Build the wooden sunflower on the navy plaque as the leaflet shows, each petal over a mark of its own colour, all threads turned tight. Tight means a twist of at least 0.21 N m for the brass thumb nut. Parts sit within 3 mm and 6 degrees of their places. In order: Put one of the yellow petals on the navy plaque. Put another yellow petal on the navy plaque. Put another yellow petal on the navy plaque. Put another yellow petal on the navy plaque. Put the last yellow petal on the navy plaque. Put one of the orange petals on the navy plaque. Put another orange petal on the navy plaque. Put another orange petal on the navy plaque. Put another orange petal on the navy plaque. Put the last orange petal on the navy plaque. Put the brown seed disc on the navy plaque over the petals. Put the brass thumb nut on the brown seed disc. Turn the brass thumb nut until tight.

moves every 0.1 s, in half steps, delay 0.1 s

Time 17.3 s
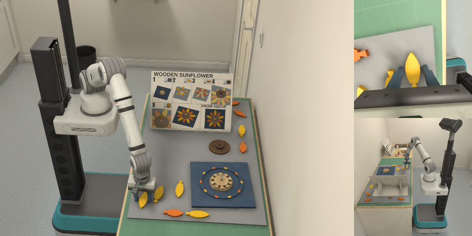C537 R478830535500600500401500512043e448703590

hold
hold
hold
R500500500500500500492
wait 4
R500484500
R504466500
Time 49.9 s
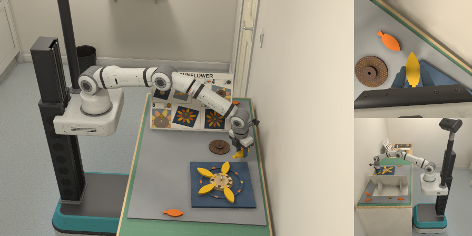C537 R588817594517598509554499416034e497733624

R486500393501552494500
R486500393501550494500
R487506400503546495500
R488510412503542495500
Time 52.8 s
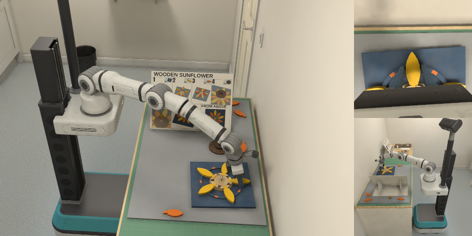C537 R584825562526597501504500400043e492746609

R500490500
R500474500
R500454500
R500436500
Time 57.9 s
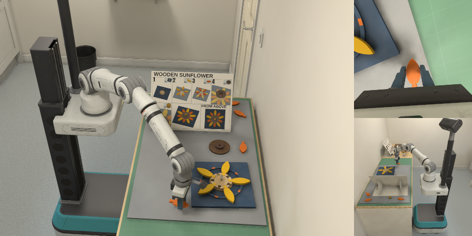C537 R522818523500600500459500409034e468725590

R554500527500566500500
R554502527500566500500
R555500529500564500500
R553498528501564498500
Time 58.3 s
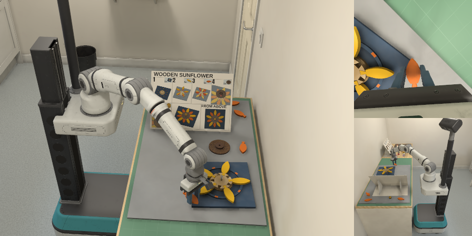C537 R534818529499600499422499438034e474729594

R553500528501564498500
R554500527500564500500
R553500528500564500500
R553500528500564500500
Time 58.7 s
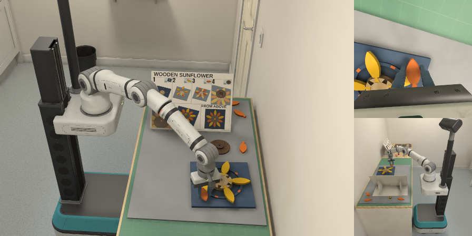C537 R544818535500600500403499475034e479734596

R550506525500562500500
R547510523500554500500
R532512516501538498500
R517510511501522498500
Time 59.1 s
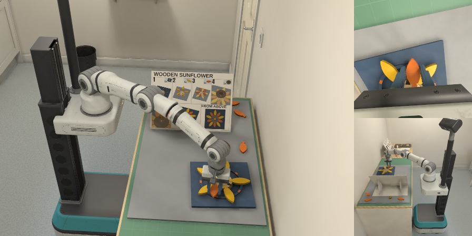C537 R555819541499600500402499522034e485746599

R505508503500510500500
R502506501
R500504500
hold
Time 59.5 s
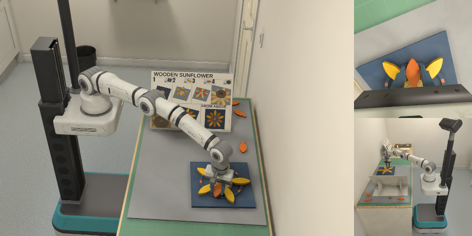C537 R557821542499600500404499529034e485748599

hold
hold
R500504500501502498500
R500510500
R498514499
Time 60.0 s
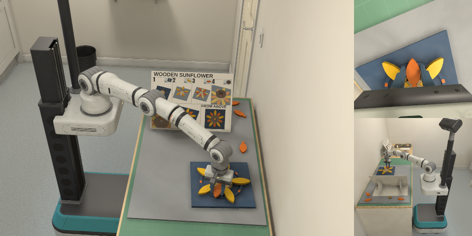C537 R557822542500600500404500529034e485748599

R498514499
R500514500
R500514500
R500510500
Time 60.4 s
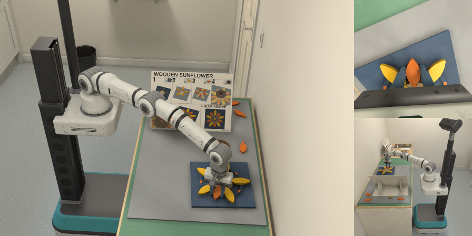C537 R557825541500600500404500529034e485750599

hold
hold
R500500500500500500510
R500500500500500500506
hold
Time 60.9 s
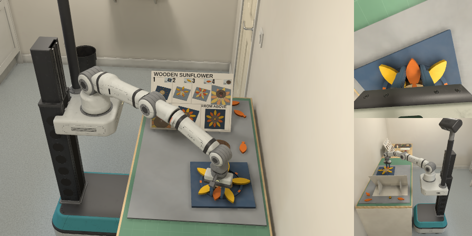C537 R557825541500600500404500529034e486750599

hold
R500492500
R500476500
R500454500
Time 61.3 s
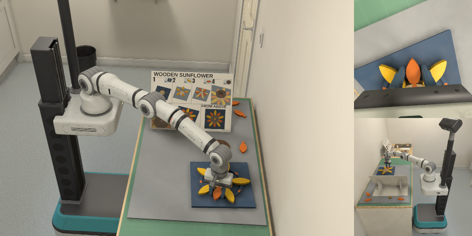C537 R557825541500600500404500529040e486750599

R500436500
R504438511
R514456531500498500500
R527476558500496500510
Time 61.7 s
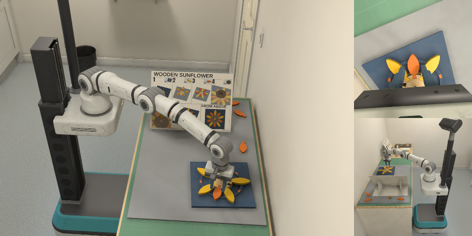C537 R557813543500600500404500529040e485741601

R541490585500496500500
R549496600500494500500
R551498605500494500500
R551500605500494500500
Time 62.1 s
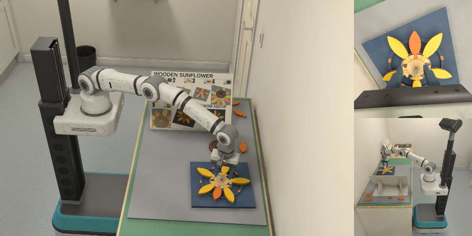C537 R565811558500600500403500526050e489733608

R550500607500494500500
R550500607500494500500
R551498605500494500500
R551498605502494501500
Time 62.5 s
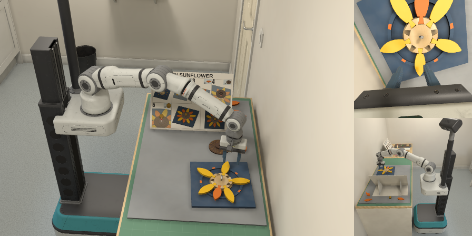C537 R576811584500600499402500521050e495729623

R551500605502494501500
R551504605501494498500
R551508605501494498500
R545522594500494500500
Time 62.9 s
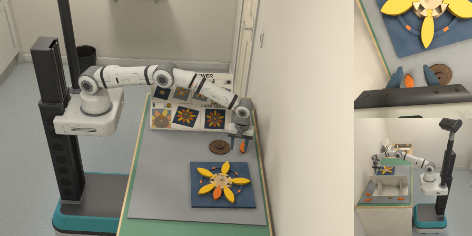C537 R586811603500600500402500517050e500732632

R538542577
R525548553500496500500
R512538526
R505520509
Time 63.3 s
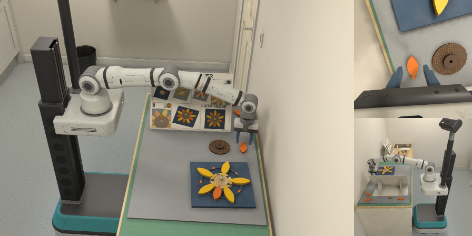C537 R594819621500600500401500514050e505743641

hold
R500502500
hold
R498500499
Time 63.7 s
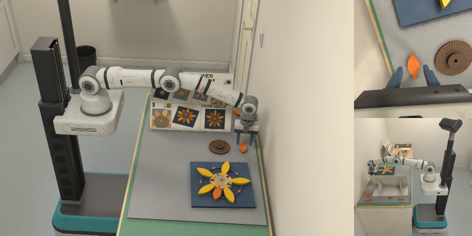C537 R594821621500600500401500514050e505744641

hold
hold
hold
R498510499
R498520499
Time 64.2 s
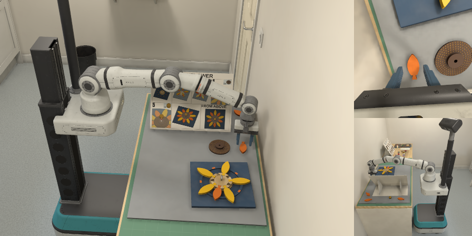C537 R594821621500600500401500514050e505744641

R498528499
R501526498
R500526500
R498526499
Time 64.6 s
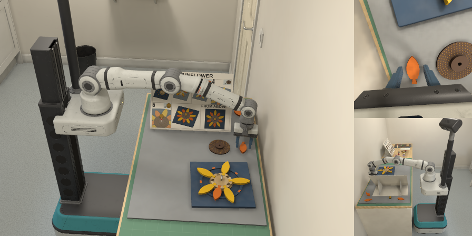C537 R594827621500600500401500514050e506747640

R498518499502500501500
R500506500
hold
R499500502500500500476
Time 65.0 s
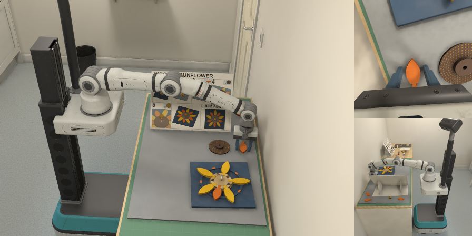C537 R594830621500600501401500514050e506749640

hold
R500500500
hold
hold
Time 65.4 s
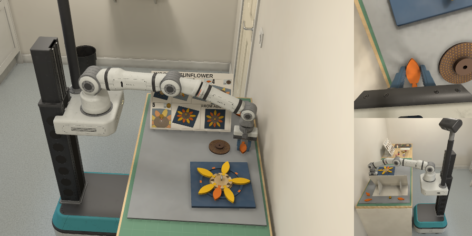C537 R594830621500600501401500514034e506750640

hold
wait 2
R498484499
R500464500
R500434500
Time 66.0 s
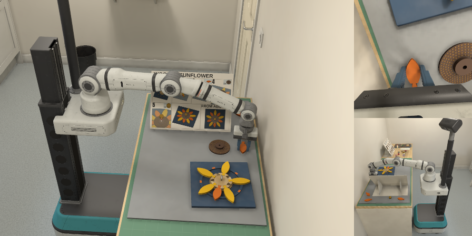C537 R594828621500600501401500514034e506747640

R498414499500502500500
R485410486500510500500
R471424468500522500500
R451446445500536500500
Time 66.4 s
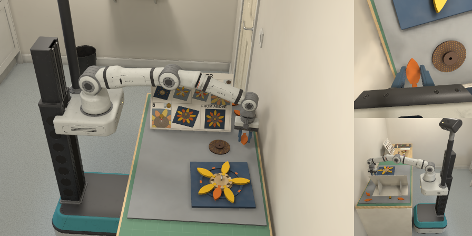C537 R592811619500600500402500519034e502733639

R437468429500548500500
R427484422500554500500
R427494422500556500500
R429498423499556502500
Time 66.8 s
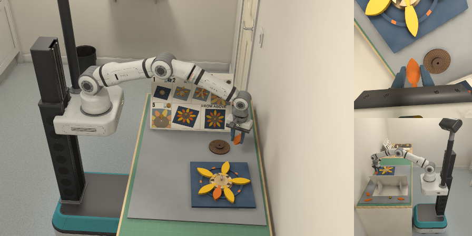C537 R579805604501600500414501552034e494718631

R430498421499556502500
R428498420500554500500
R428500420500554500500
R428500420500554500500
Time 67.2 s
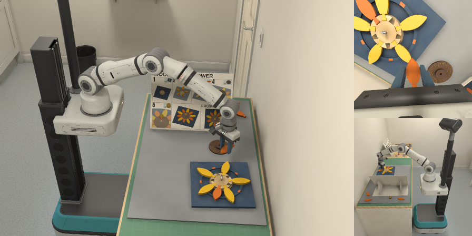C537 R564805587501600500442500581034e486710623

R429504423500554500500
R429516423500554500500
R431534423500554500500
R442552436502544501500
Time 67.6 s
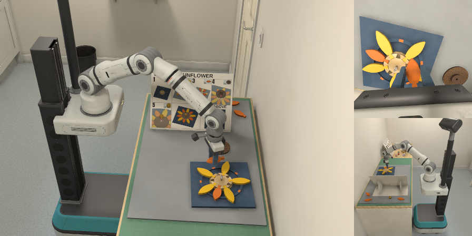C537 R549808570501600500478500598034e479708614

R458562455499532502500
R477554475499518502500
R491536491
R496518498
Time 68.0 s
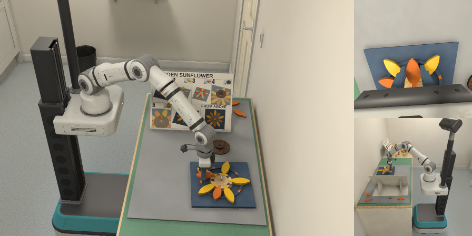C537 R542819562501600501499499600034e478713609

R500508500
hold
hold
hold
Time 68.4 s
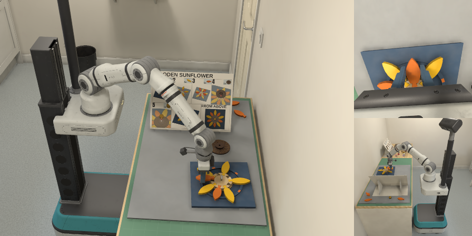C537 R542821562501600500499500600034e479713609

R498504499
R498510499
R500514500
R500514500
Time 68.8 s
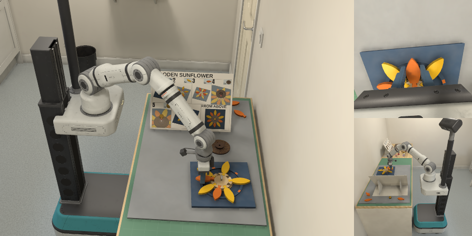C537 R542822562501600500499500600034e479714608

R500516500498500499500
R500516500
hold
hold
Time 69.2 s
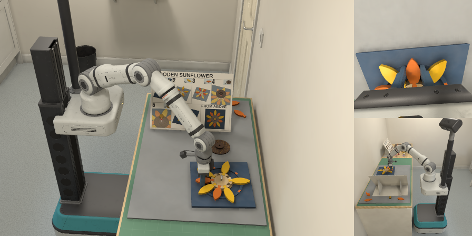C537 R542826562501600500499500600034e480716608

R500500500
hold
R500500500500500500510
R500500500500500500506
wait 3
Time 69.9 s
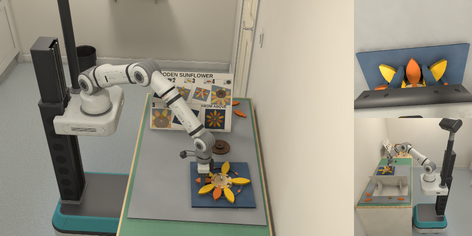C537 R542826562501600500499500600041e480716608

R500492500
R500478500
R501466507500498500500
R503464517499494497510
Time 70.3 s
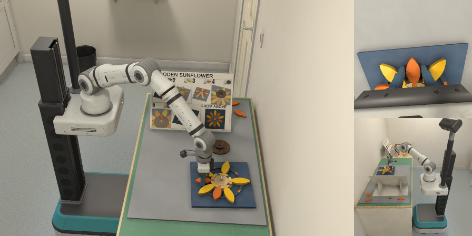C537 R542823562501600500498500600040e479713609

R506460541497484496500
R512450566496472494500
R517444587495466491500
R519446592494462490500
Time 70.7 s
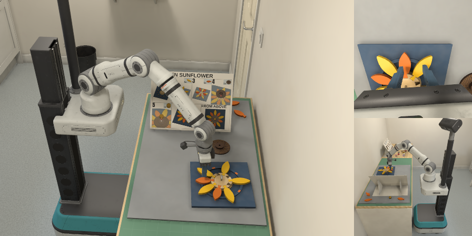C537 R544813572505600498484503599050e476702618

R518450594493460492500
R520452595493460492500
R523452594494460490500
R525452595494458490500
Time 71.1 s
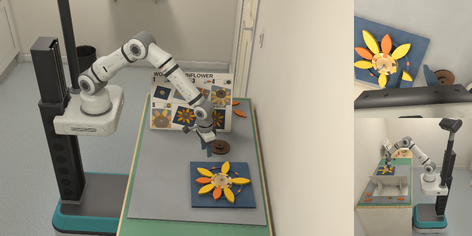C537 R548803592513599495457510590050e472690631

R525454595493458492500
R525454595493458492500
R526452593493458492500
R526450593492456494500
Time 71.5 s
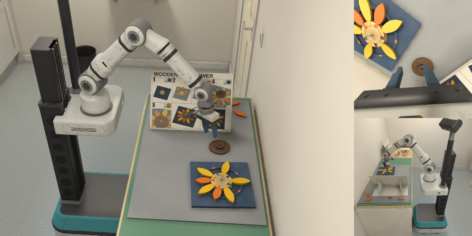C537 R553793612521598495432518571050e468683642

R526448593491456496500
R524446592490458497500
R523444589490458497500
R523440589491458500500
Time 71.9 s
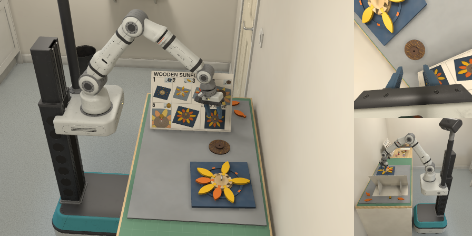C537 R558782632525597495414525545050e464678652

R523440589490460502500
R524440588490460502500
R523442589492460503500
R523442589491460505500
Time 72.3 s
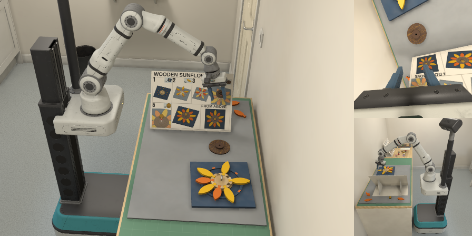C537 R562769651526596495405526515050e462676660

R522446591491458505500
R524450592491458505500
R526456596491458505500
R527464598491456505500
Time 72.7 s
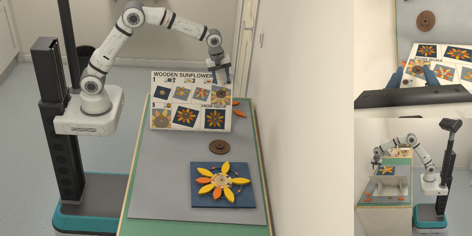C537 R567758670524597496404523484050e464678667

R528478601494454504500
R531490600494454504500
R534506599492454503500
R535522600491454500500
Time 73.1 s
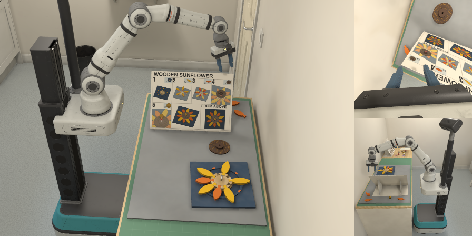C537 R572754689522597498412519456050e469682673

R536538594492454498500
R537552583493454496500
R536568571493452496500
R535580560492452494500
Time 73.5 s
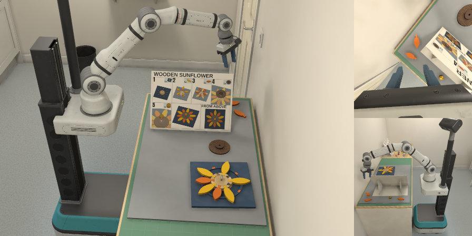C537 R581763711523597499436515425050e480694685

R532588545492454494500
R529594532491456491500
R528600520491456491500
R526602511491456491500
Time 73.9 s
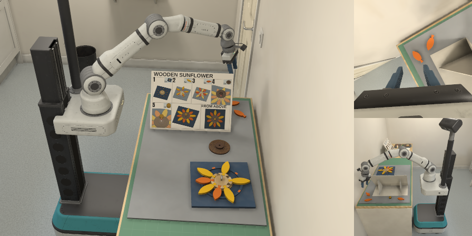C537 R587782720528596501465511407050e487704690

R523604503489458490500
R521604495489462490500
R517600493489464490500
R516594490491468491500
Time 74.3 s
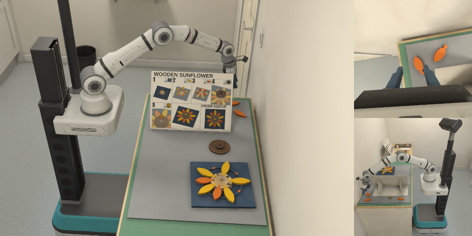C537 R592802721532595503492506401050e491712691

R512574490493476492500
R508550493496486496500
R502528496
R501518498
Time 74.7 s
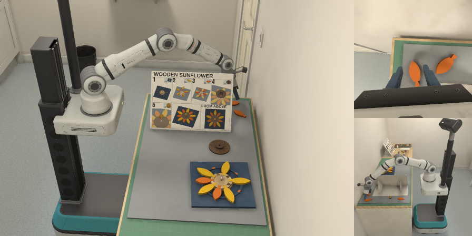C537 R595818719536593504511500401050e496720691

R500510500501500498500
hold
hold
hold
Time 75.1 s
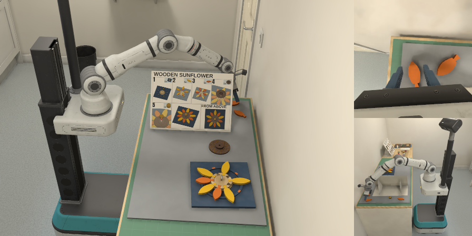C537 R595820719537593504511500401050e496721691

R498502499499500502500
R494510499499494506500
R491520500498488513500
R490526497497486516500
